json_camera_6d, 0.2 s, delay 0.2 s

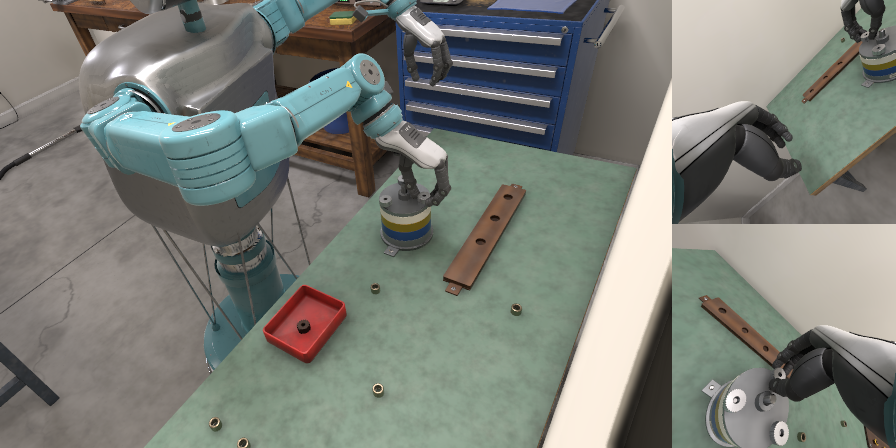R 151 -52 794, 14 74 65, 82 28 -50, 14, tips 15 32 124, 25 60 126, 6 61 125. L 192 -318 991, 14 75 65, -79 -32 53, 30, tips 15 -24 125, 23 -70 126, 6 -69 125. Base. Camera 606, -14 -75 -65
{"right": {"position": [0.151, -0.052, 0.794], "rotation": [0.556, -0.605, 0.570, 0.819, 0.285, -0.498], "gripper": 0.014, "thumb": [0.015, 0.032, 0.124], "index": [0.025, 0.060, 0.126], "middle": [0.006, 0.061, 0.125]}, "left": {"position": [0.192, -0.318, 0.991], "rotation": [-0.600, 0.587, -0.544, -0.788, -0.316, 0.529], "gripper": 0.030, "thumb": [0.015, -0.024, 0.125], "index": [0.023, -0.070, 0.126], "middle": [0.006, -0.069, 0.125]}, "base": [0.000, 0.000, 0.000]}

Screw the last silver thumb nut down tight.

{"right": {"position": [0.151, -0.050, 0.795], "rotation": [0.991, -0.098, -0.096, -0.007, 0.660, -0.751], "gripper": 0.000, "thumb": [0.016, 0.045, 0.121], "index": [0.022, 0.052, 0.123], "middle": [0.006, 0.054, 0.122]}, "left": {"position": [0.192, -0.317, 0.991], "rotation": [-0.600, 0.587, -0.544, -0.788, -0.316, 0.529], "gripper": 0.030, "thumb": [0.015, -0.024, 0.125], "index": [0.023, -0.070, 0.125], "middle": [0.006, -0.070, 0.125]}, "base": [0.000, 0.000, 0.000]}
